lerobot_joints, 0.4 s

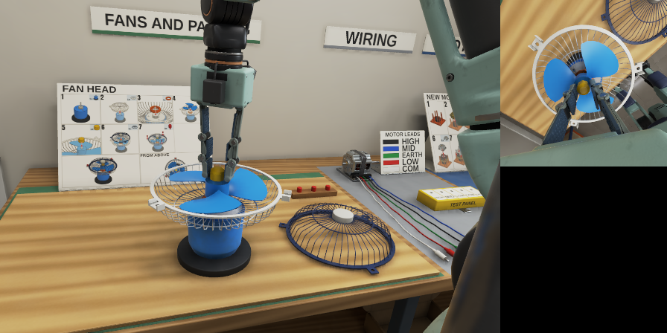R joints -39 23 -14 97 7 60 -137, 461 232 201, 0 1 -100, -35 -94 -1, 30. Torso joints 329. Base. Camera -163 246 447, 93 -11 -36, -9 -99 7
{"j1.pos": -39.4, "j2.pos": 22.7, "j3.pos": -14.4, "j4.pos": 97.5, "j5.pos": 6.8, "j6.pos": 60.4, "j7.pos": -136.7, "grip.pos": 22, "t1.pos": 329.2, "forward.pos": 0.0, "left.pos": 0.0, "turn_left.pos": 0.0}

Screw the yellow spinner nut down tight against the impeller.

{"j1.pos": -39.4, "j2.pos": 22.7, "j3.pos": -14.5, "j4.pos": 97.5, "j5.pos": 6.8, "j6.pos": 60.4, "j7.pos": -136.7, "grip.pos": 0, "t1.pos": 329.2, "forward.pos": 0.0, "left.pos": 0.2, "turn_left.pos": 0.0}
